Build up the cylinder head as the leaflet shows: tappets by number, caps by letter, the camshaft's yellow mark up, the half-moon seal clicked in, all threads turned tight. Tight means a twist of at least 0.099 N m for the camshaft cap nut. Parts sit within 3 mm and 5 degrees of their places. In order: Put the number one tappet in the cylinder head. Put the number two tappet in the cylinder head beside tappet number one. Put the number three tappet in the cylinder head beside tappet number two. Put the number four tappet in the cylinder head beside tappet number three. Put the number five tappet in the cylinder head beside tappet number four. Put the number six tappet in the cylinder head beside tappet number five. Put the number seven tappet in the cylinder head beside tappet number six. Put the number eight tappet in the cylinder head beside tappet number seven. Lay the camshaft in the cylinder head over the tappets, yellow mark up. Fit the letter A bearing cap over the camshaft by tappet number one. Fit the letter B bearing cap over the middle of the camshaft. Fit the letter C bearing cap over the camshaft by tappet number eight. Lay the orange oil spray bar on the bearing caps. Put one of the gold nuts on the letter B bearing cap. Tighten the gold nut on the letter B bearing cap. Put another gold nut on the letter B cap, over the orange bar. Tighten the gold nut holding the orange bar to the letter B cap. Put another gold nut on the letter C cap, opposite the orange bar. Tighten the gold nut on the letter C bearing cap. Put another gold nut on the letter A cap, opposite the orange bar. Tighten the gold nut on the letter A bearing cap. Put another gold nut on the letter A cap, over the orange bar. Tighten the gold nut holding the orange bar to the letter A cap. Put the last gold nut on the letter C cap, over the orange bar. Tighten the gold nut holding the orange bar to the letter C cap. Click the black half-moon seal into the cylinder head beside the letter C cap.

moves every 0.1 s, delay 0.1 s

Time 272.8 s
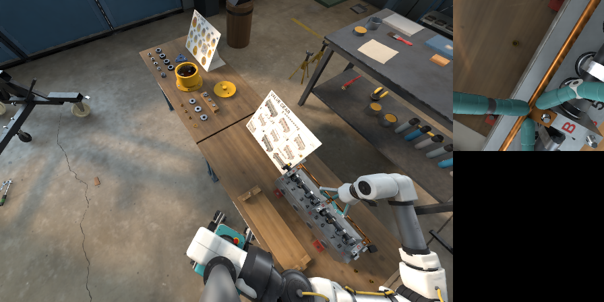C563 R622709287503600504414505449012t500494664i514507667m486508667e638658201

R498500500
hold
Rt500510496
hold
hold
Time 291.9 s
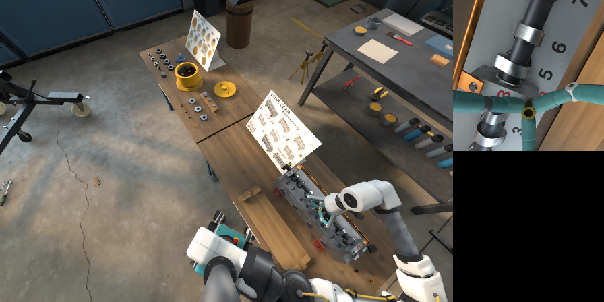C563 R605708277500600500405500468009t500490666i509506667m490506667e637657198

R498498500500579500500
R498498500500579500500
R498498500500579500500
R498498500500575500500
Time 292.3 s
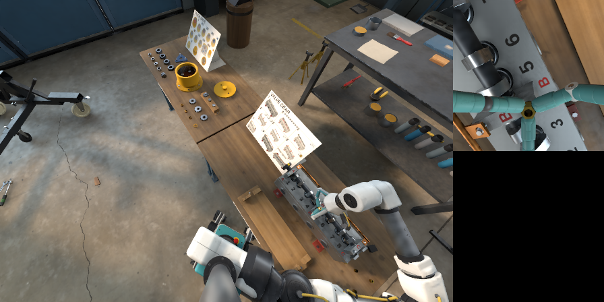C563 R605709277500600501415500553009t500490666i509505667m490505667e637656197

R498498500500554500500
R498498500500531500500t500506497m510496494
hold
Rt500503499i495496497m507498496
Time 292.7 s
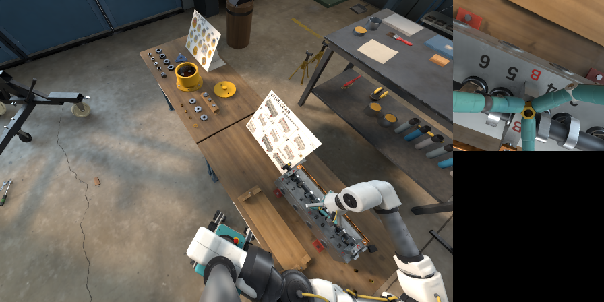C563 R605709277500600501459500591009t500489666i509505667m490505667e637656198

hold
hold
R498498500500494500500t500502498i497498498m503499498
R498497500500485500500t500500499i499500500m500499500e499496497
R498497500500466500500t500499500i501501500m499500500
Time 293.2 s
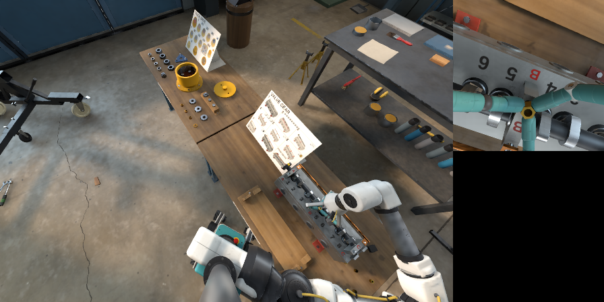C563 R605709277500600501459500591009t500489667i509505667m490506667e637656198

R499497500500447499500t500499500i502501500m499501500
R499498500500433499500t500498500i502501500m498502500
R499498499500426499500t500498500i503501500m498502500
R498499500500424500500t500497500i503501500m498502500
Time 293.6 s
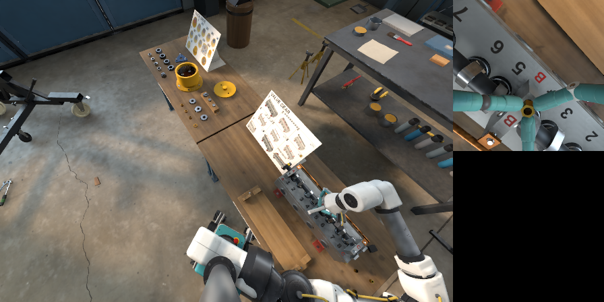C563 R605708277500600501421500562014t500486667i511506667m488506667e637655198

R498498500500424500500
R498499499500424499500t500499500i501501500m499501500e499498497
R499499499500424499500i501501500m499500500
R499499499500423499500
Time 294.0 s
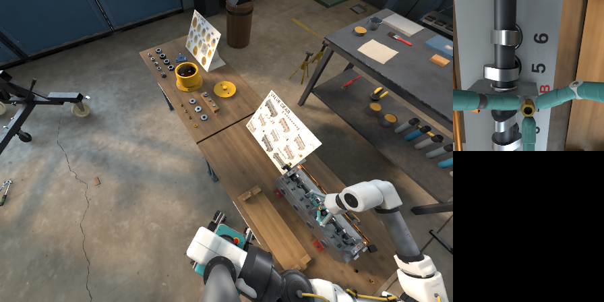C563 R605708277500600500402500481019t500484667i514507667m487508668e637656198

R499498500500423500500
R498499500500424500500
R498499500500424500500
R498499500500424499500
